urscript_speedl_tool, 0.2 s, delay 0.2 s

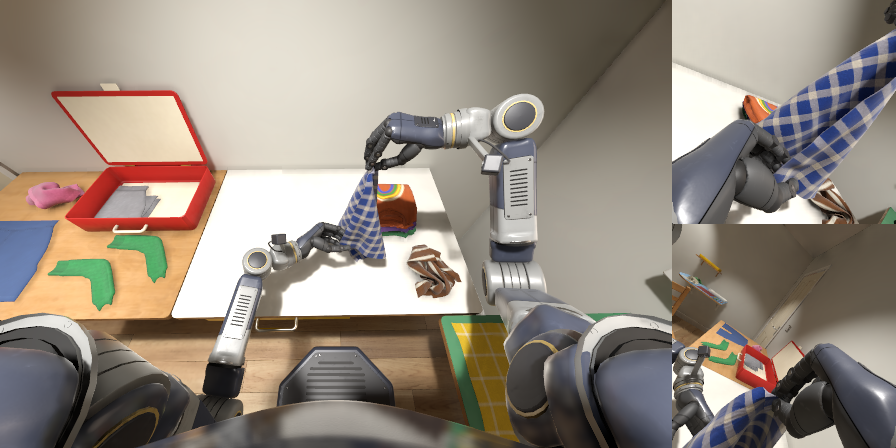R 72 302 367, -58 81 8, -80 -59 12, 0, tips 15 36 122, 22 48 125, 5 47 126, -12 47 122, -28 48 109. L 30 531 316, 96 26 -13, -14 0 -99, 10, tips 16 -32 124, 21 -59 125, 4 -55 125, -12 -57 122, -28 -58 109. Base. Head 0 54. Camera 1430, 0 81 58, 100 0 0

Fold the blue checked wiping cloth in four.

speedl(in_tool([0.000, 0.000, 0.000, 0.00, 0.00, 0.00]), a=5) # right
rq_move(255) # right
set_thumb([0.000, 0.000, 0.000]) # right
set_index([0.000, 0.000, 0.000]) # right
set_middle([0.000, 0.000, 0.000]) # right
set_ring([0.000, 0.000, 0.000]) # right
set_little([0.000, 0.000, 0.000]) # right
speedl(in_tool([0.000, 0.000, 0.000, 0.00, 0.00, 0.00]), a=5) # left
rq_move(254) # left
set_thumb([-0.001, -0.012, 0.000]) # left
set_index([0.000, 0.014, 0.001]) # left
set_middle([0.000, 0.009, 0.000]) # left
set_ring([0.000, 0.011, 0.000]) # left
set_little([0.000, 0.009, 0.000]) # left
set_base([0.000, 0.000, 0.00])
set_head([0.00, 0.00])
